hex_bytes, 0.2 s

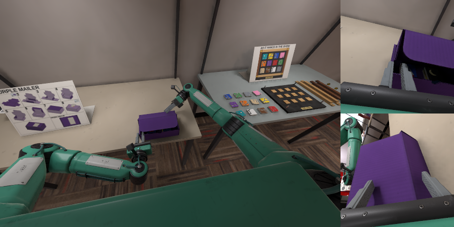R -25 566 498, -73 38 -56, -12 74 67, 102. L -164 558 313, -18 22 96, 98 -4 19, 16. Base. Camera 1449, 0 77 64, 100 0 0

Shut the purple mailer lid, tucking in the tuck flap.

8017FA80380080080012288187E6927EA751848DA4800800800
